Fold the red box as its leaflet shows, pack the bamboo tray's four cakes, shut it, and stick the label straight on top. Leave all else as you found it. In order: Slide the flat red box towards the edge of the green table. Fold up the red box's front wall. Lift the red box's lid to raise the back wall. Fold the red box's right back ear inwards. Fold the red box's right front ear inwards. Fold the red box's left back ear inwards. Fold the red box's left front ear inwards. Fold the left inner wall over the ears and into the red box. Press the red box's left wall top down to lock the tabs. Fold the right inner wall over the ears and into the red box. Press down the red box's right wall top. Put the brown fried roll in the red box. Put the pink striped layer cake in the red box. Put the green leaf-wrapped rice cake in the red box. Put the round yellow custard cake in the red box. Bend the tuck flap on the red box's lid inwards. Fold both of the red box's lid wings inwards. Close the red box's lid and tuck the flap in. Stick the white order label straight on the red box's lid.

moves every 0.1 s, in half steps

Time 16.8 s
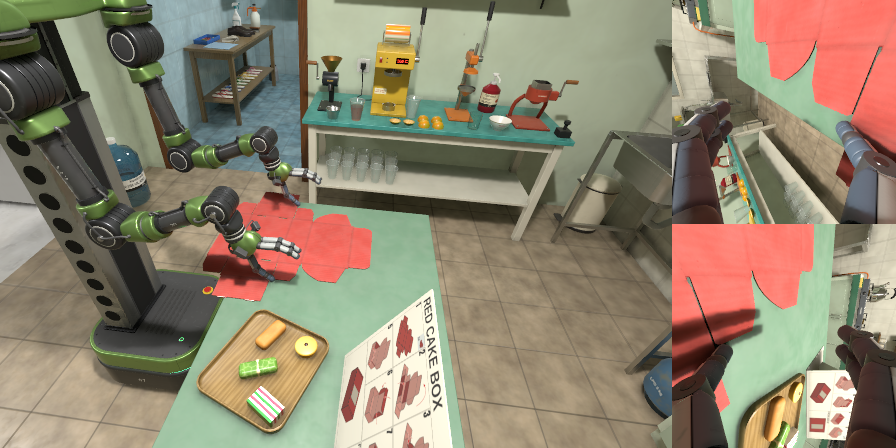C538 R469672421581557491557418494113t500433645i512563647m488563647e352654438 L480672517581558491443582506114t500568645i512437647m488437647e366654544

R503444488t500511500i500489500m500489500 L510444502500502500500t500495500i500504499m500504499
R483432506501502498500t500512500i500489499m500489499 L489432489497498501500t500494500i500503499m500503499
R439448534508500490500t500511500i500489500m500489500 L463456457479474509500t500499500i500500499m500500499
R398474556514498480500t500512500i500489500m500489500 L446492425458446518500t500493501i500506501m500506501
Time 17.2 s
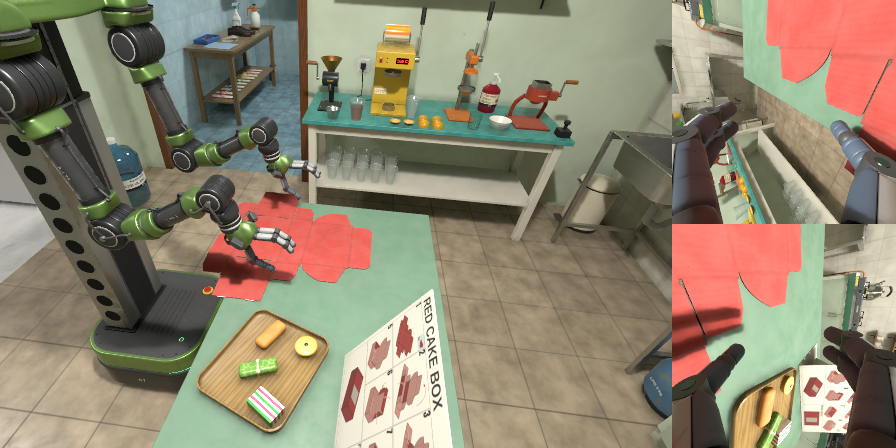C538 R465664422582556491555417492084t500448646i512550647m488550647e354654437 L479664515581559492441581499104t500562645i512441646m488441646e369653543

R368498572522496472500t500512500i500488500m500488500 L437520399444424532500t500497500i500501500m500501500
R357510578526494467500t500512500i500488500m500488500 L433534387440414543500
R352512579528494468500t500512500i500488500m500488500 L434536385440410554500
R352512579530494469500t500508499i500494499m500494499 L434538385440410558500i500499500m500499500
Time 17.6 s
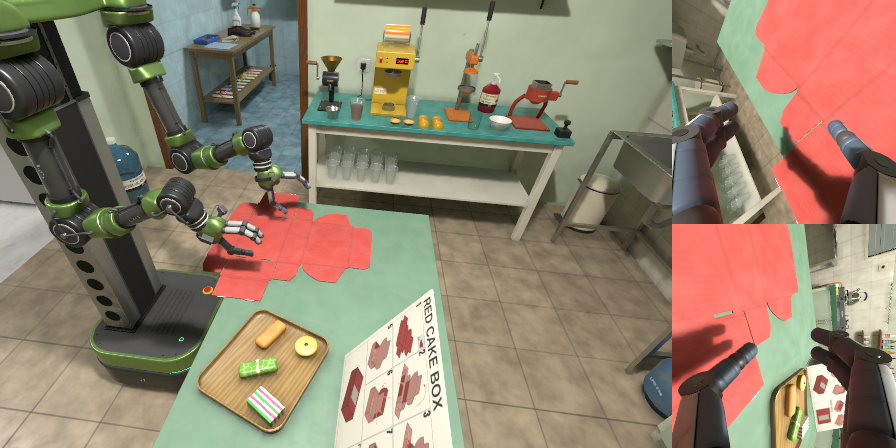C538 R444665434590543500542411482056t500463646i512536647m488536647e325656441 L469669498567574505438560449099t500559645i512443646m488443646e371653539

R350510578531494471500t500502500i500498500m500498500 L433538387441410562500
R350512578532492474500t500507498i500494499m500494499 L432538389441410562500
R347514575533492477500t500518496i500486498m500486498 L432540391442410565500
R349520571532492485500t500504500i500497500m500497500 L436544397445414562500
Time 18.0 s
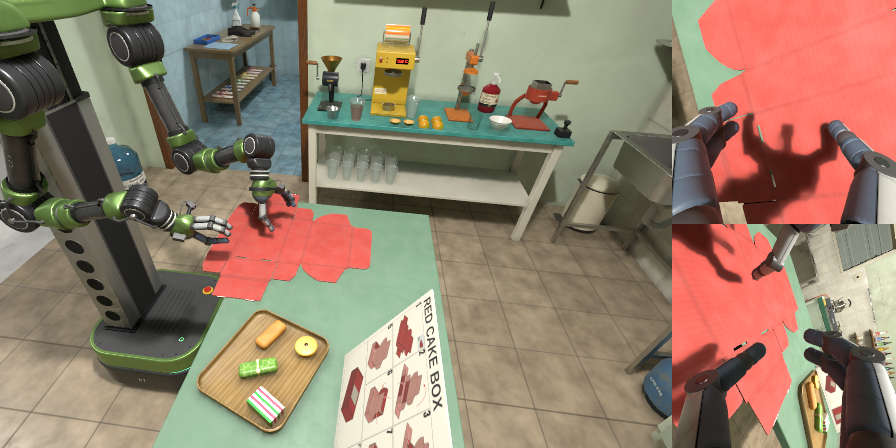C538 R422667446595530509531410468035t500475643i512527645m488527645e293648445 L459676481537593504459520411100t500559645i512442646m488442646e375651534

R357538561520490499500t500494502i500503501m500503501 L453546423460436546500
R374562551505488515500i500507501m500507501 L471548454476462529500
R409590533481484531500 L488546482
R448606516464484542500t500498500 L495544496496494505500
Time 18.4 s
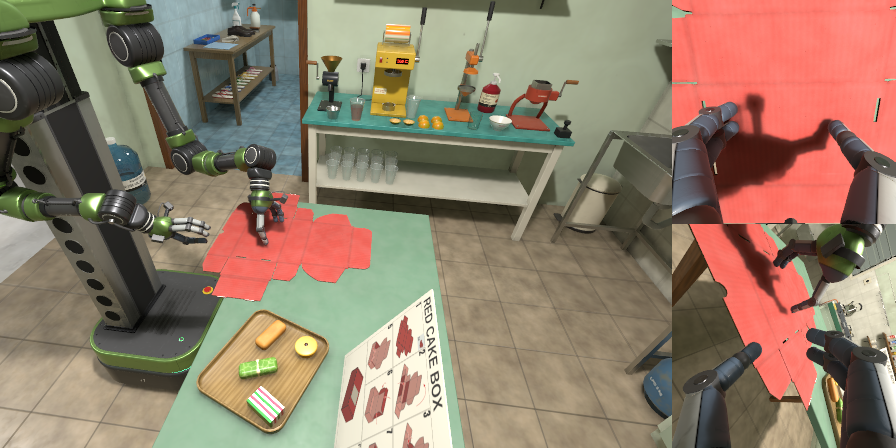C538 R403676454592537516540414469050t500466646i512533646m488533646e273636444 L453683473520598498478502403100t500559645i512442646m488442646e374651533

R507594505466488536500 L498536499
R552566499 L500530500
R577536496489498511500 L499524502
R577510496 L499528504
